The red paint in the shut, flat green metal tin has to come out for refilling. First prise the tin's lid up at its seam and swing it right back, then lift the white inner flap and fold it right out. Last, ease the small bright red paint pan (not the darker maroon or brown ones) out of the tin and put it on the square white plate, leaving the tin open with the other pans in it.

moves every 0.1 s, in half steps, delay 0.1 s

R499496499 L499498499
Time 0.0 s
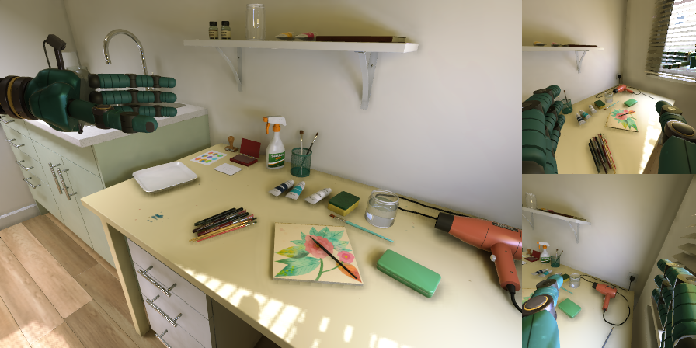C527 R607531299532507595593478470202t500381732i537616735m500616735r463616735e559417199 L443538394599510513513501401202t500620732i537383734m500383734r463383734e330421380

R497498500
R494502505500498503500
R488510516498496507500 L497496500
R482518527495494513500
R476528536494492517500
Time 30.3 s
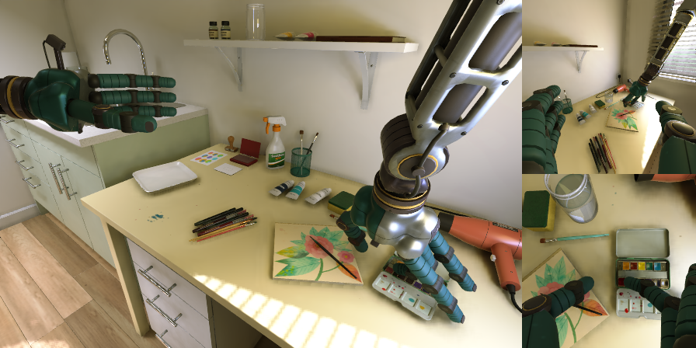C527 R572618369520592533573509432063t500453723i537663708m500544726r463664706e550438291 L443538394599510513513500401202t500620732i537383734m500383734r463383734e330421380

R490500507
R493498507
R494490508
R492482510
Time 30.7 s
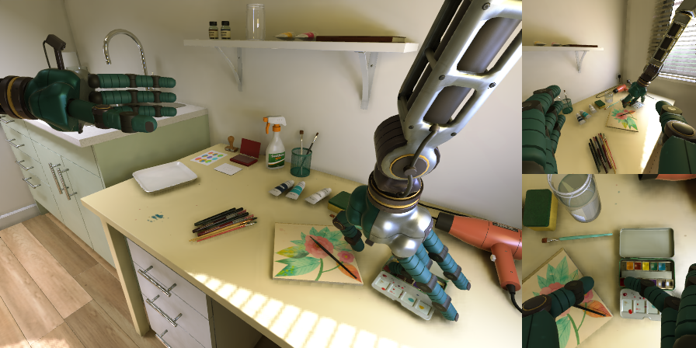C527 R570618371520592533573509432063t500453723i537663708m500545726r463664706e548438293 L443538394599510513513500401202t500620732i537383734m500383734r463383734e330421380

R492484510
R492490510
R494494511
R495494510
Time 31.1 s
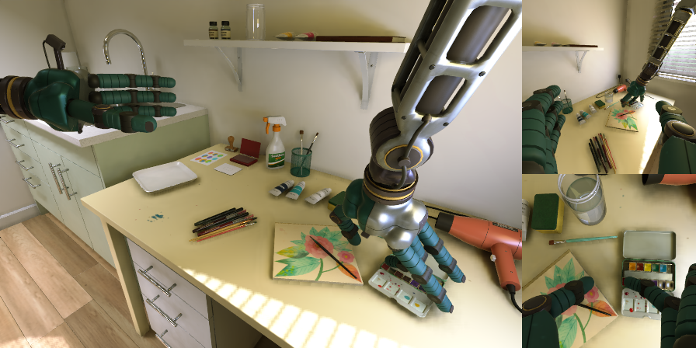C527 R568616374520592533573509432063t500453723i537663708m500545726r463664706e546436295 L443538394599510513513501401202t500620732i537383734m500383734r463383734e330421380

R492496510
R491494511
R492494512
R492494512
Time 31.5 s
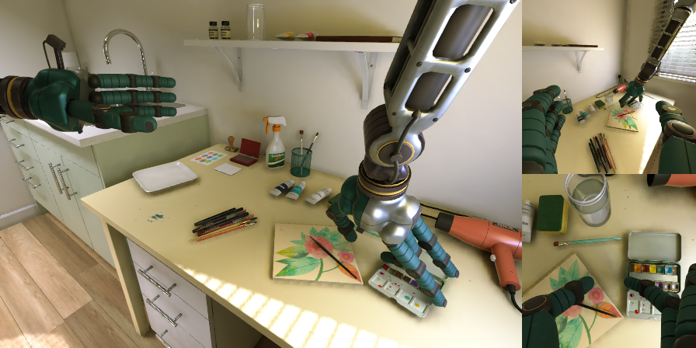C527 R566615377520592533573509432063t500453723i537663708m500545726r463664706e543435298 L443538395599510513513500401202t500620732i537383734m500383734r463383734e330421380

R492492510
R493486504
R492482494
R487482485
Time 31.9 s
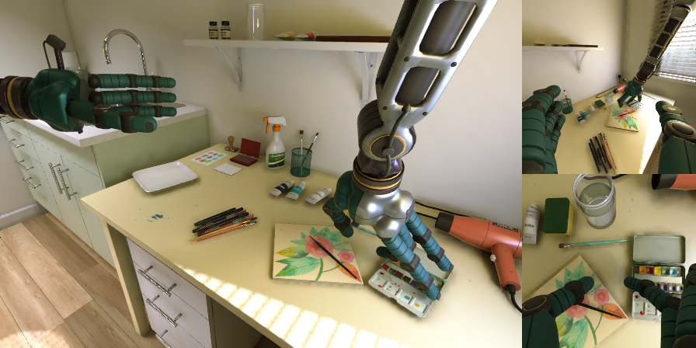C527 R565613379520592533573509432063t500453723i537663708m500545726r463664706e541433300 L443538395599510513513500401202t500620732i537383734m500383734r463383734e330421380

R482484481
R481486479
R488490487
hold
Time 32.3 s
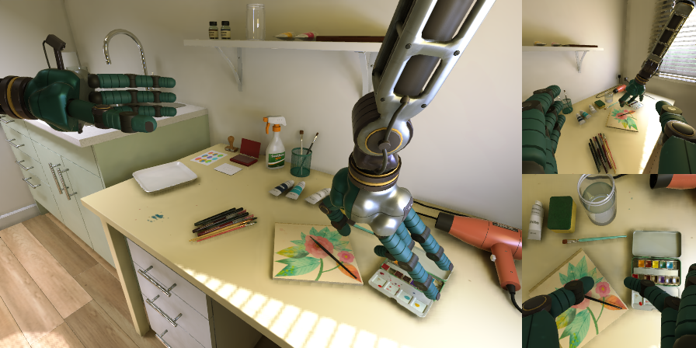C527 R561610376520592533573508432063t500453723i537663708m500545726r463664706e543431296 L443538394599510513513500401202t500620732i537383734m500383734r463383734e330421380

hold
hold
hold
hold
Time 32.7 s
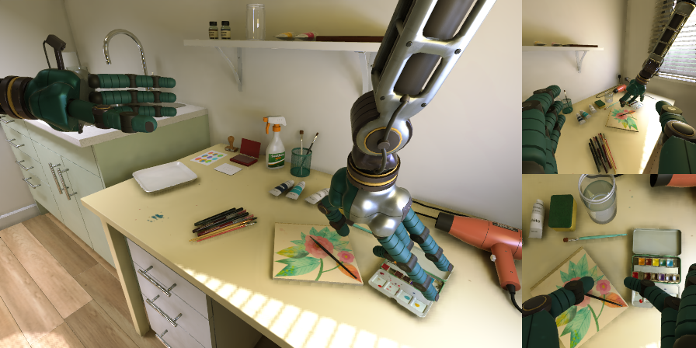C527 R561611375520592533573509432063t500453723i537663708m500545726r463664706e543431296 L443538394599510513513500401202t500620732i537383734m500383734r463383734e330421380

hold
R502498496
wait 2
R499496496
hold
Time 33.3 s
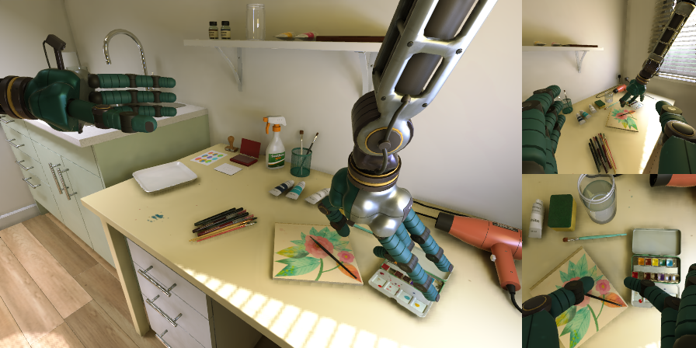C527 R561611375520592533573509432063t500453723i537663708m500545726r463664706e543431296 L443538394599510513513500401202t500620732i537383734m500383734r463383734e330421380

R502498496
R506500495
R512500492
R517502489499502499500
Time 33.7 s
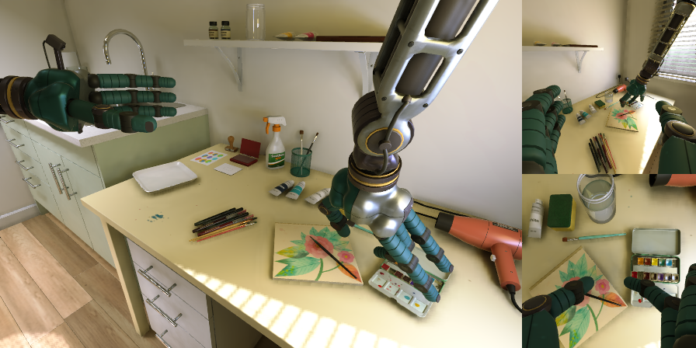C527 R562611375520592533573509432063t500453723i537663708m500545726r463664706e543431296 L443538395599510513513500401202t500620732i537383734m500383734r463383734e330421380

R523504484
R526506484500502500500
R528508483500504500500
R523506484
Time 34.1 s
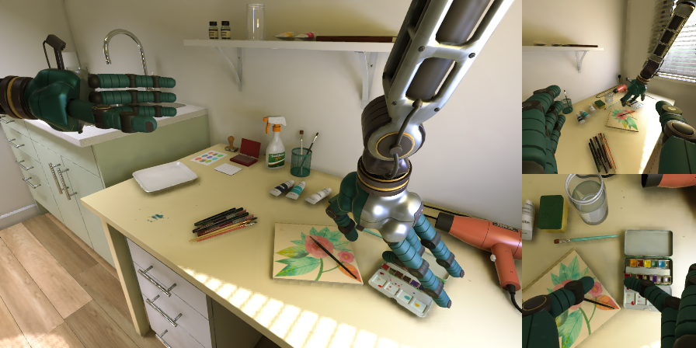C527 R567613372521592532572508431063t500453723i537663708m500545726r463664706e544432295 L443538394599510513513500401202t500620732i537383734m500383734r463383734e330421380

R517502489499502499500
R513500491
R507500493
hold
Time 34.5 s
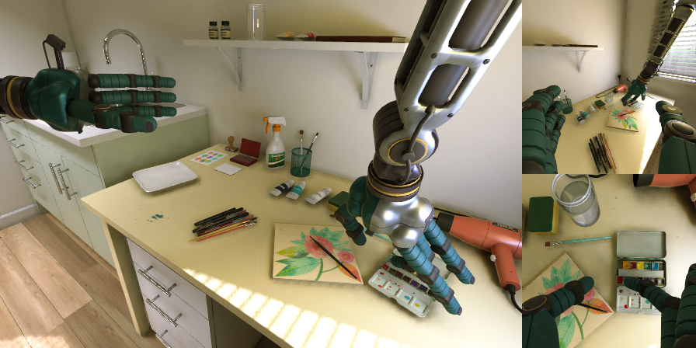C527 R571614370522593531571507430063t500453723i537663708m500545726r463664706e545433295 L443538395599510513513500401202t500620732i537383734m500383734r463383734e330421380

hold
hold
hold
hold
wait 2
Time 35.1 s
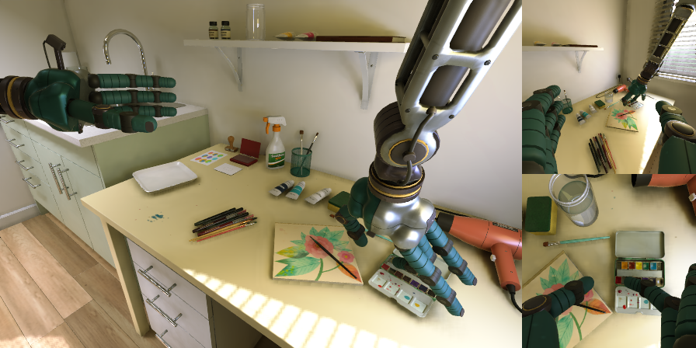C527 R571614370522593531571507430063t500453723i537663708m500545726r463664706e545433295 L443538394599510513513500401202t500620732i537383734m500383734r463383734e330421380

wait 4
R499496499
hold
hold
hold
R500500500
R497502503
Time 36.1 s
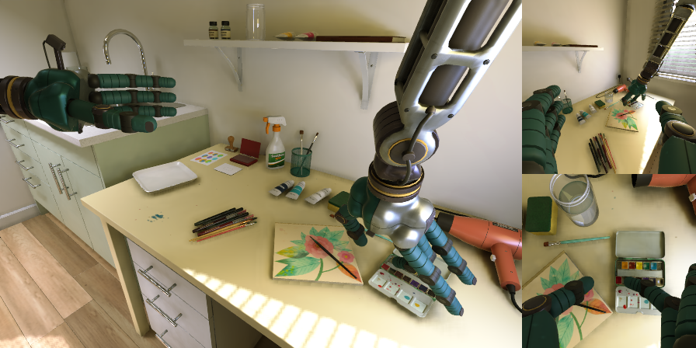C527 R571614370522593531571507430063t500453723i537663708m500545726r463664706e545433295 L443538395599510513513500401202t500620732i537383734m500383734r463383734e330421380

R494502505
R494502505503500500500
R494502505
R494504503
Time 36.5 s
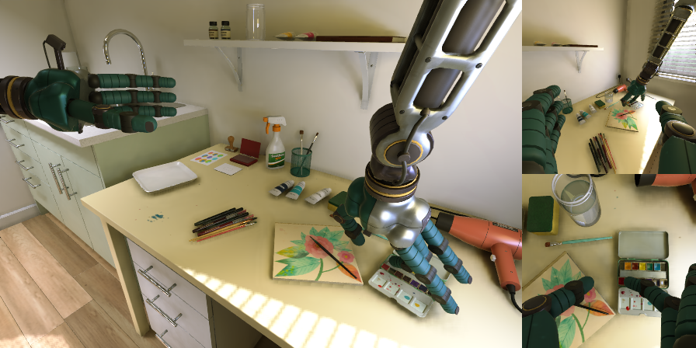C527 R570615372522592531571507430063t500453723i537663708m500545726r463664706e545435295 L443538395599510513513500401202t500620732i537383734m500383734r463383734e330421380

R494502505501502501500
R496504504
R497506500
R500506497
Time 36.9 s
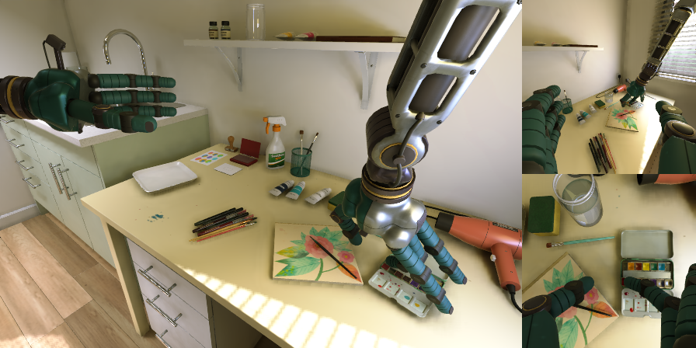C527 R569617373522592532570508429063t500453723i537663708m500545726r463664706e545436297 L443538395599510513513500401202t500620732i537383734m500383734r463383734e330421380

R500504497
R500502497
R500496497
hold
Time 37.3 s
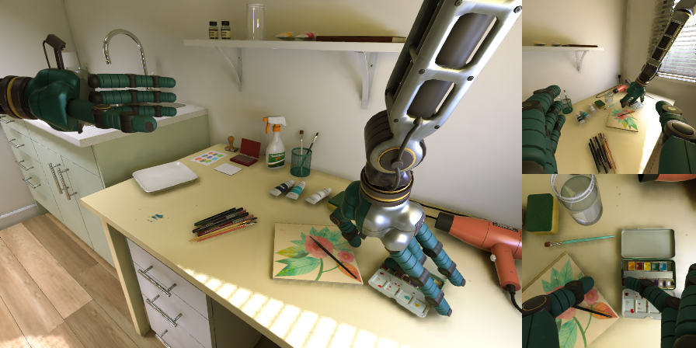C527 R569618373522592532570508429063t500453723i537663708m500544725r463664706e545437296 L443538394599510513513501401202t500620732i537383734m500383734r463383734e330421380

hold
hold
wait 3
R500494497
R503492497
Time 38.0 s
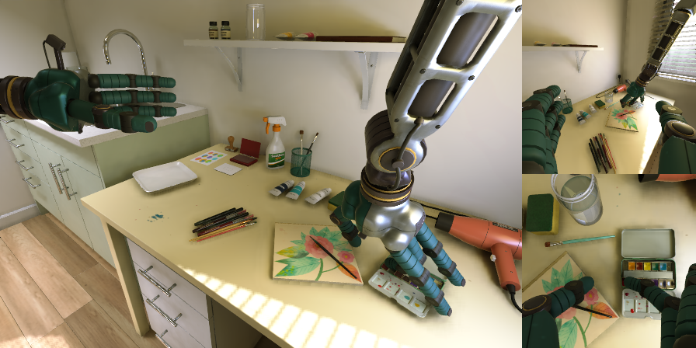C527 R569617373522592532570508429063t500453723i537663708m500544726r463664706e545437296 L443538395599510513513500401202t500620732i537383734m500383734r463383734e330421380

R506494492
R508498488
R505502490
R502504496
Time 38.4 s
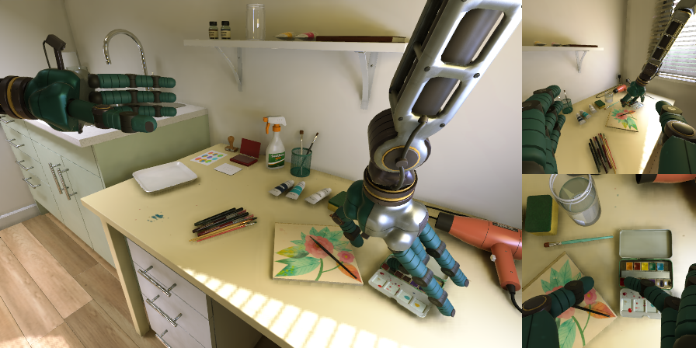C527 R570617372522592532570508429063t500453723i537663708m500544726r463664706e546436295 L443538395599510513513500401202t500620732i537383734m500383734r463383734e330421380

R497504500
R494500503
R496498504
R494498505500498500500
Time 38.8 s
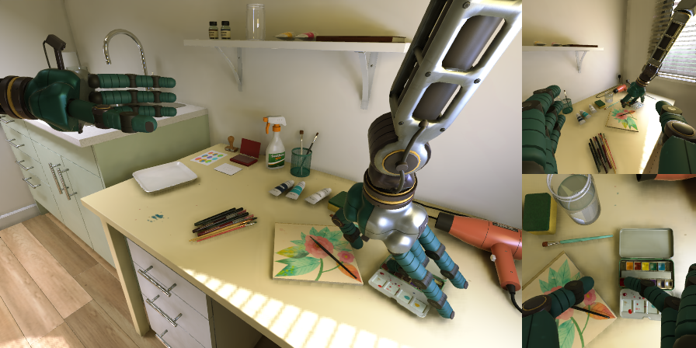C527 R570618372521592532570508429063t500453723i537663708m500545726r463664706e546438295 L443538395599510513513500401202t500620732i537383734m500383734r463383734e330421380

R495492507
R495484510
R494484511
R492488510
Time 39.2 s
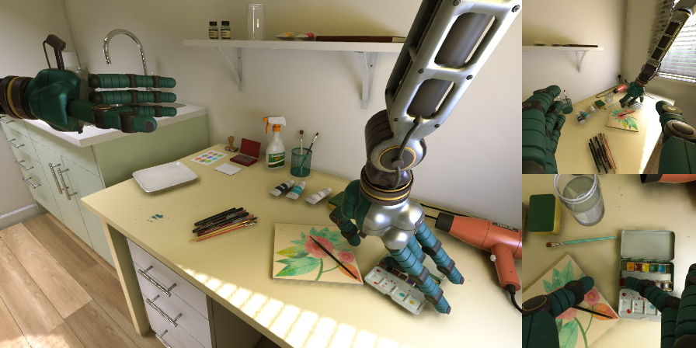C527 R568616375521592532571508430063t500453723i537663708m500545726r463664706e544436298 L443538395599510513513500401202t500620732i537383734m500383734r463383734e330421380

R494494508
R492494510
R491494511
R492494512m500499499
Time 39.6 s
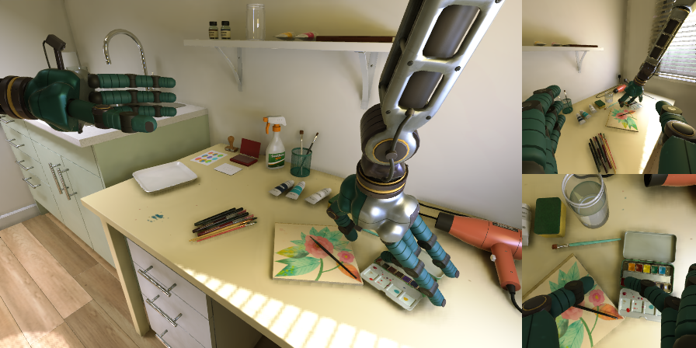C527 R567615378521592532571508430063t500453723i537663708m500545726r463664706e541435301 L443538395599510513513500401202t500620732i537383734m500383734r463383734e330421380

R492496512
R492494512
R495490510
R494486505m500501501
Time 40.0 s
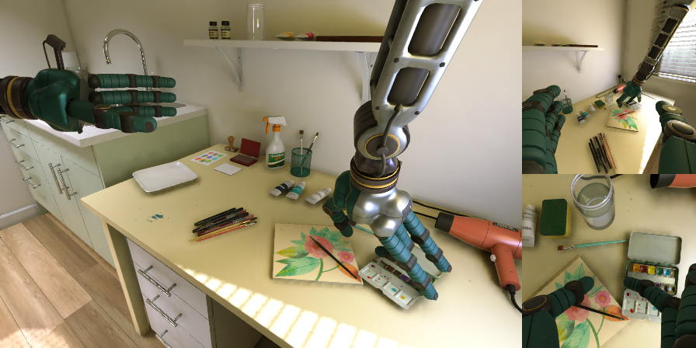C527 R565615380521592532571508430062t500453723i537663708m500544725r463664706e538435303 L443538395599510513513500401202t500620732i537383734m500383734r463383734e330421380

R489484497
R485482487
R482484481
R481488479
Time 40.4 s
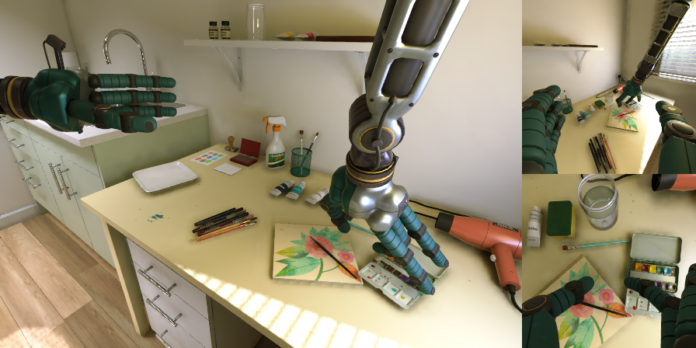C527 R563611380522592532571508430063t500453723i537663708m500545726r463664706e538431302 L443538395599510513513500401202t500620732i537383734m500383734r463383734e330421380

R488492484
hold
hold
R500500497
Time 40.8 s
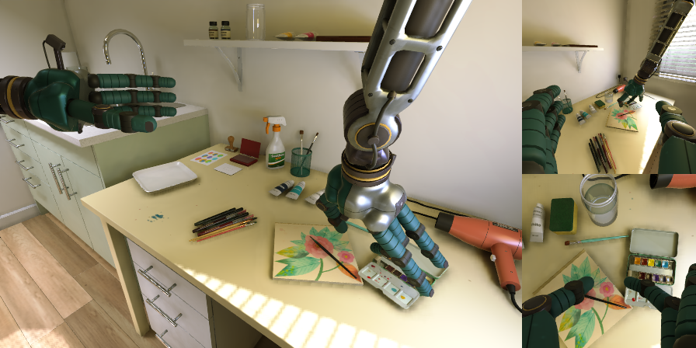C527 R560610378521592532571508430063t500453723i537663708m500545726r463664706e539430300 L443538395599510513513500401202t500620732i537383734m500383734r463383734e330421380

hold
hold
hold
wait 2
R502498496500508500500t500504493m500494489 L489496502500498500500
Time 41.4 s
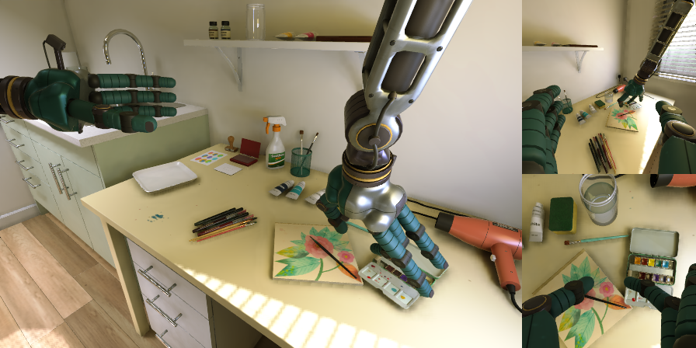C527 R560611378521592532571508430063t500453723i537663708m500545726r463664706e539430301 L443538394599510513513500401202t500620732i537383734m500383734r463383734e330421380

R503498494500516503500t500511485m500489485 L476496509500494500500
R503498494498524504500t500511486m500489487 L457496518500488500500
R506500495497534506500m500490494e450498549 L441496524500486500500
R509500495495540507500t500503496m500492498e460506542 L428498528500484500500
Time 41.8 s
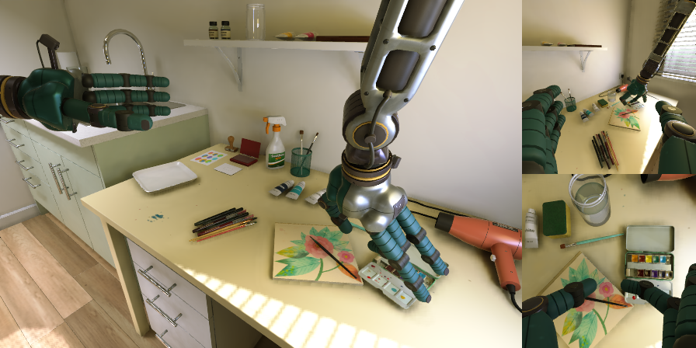C527 R561611377523593528560510420041t500464710i537663708m500533712r463664706e533430305 L436538398598510519519500402202t500620732i537383735m500383735r463383735e326420377

R509500495495542507500t500501499e486514521 L424498529501482499500
R510502493494546505500t500501501e504520507 L421496529501480499500
R510504491494550505500t500495505 L412496529500478500500
R512502492494552508500t500501500i500499501m500495498r500497503 L404496525501476499500
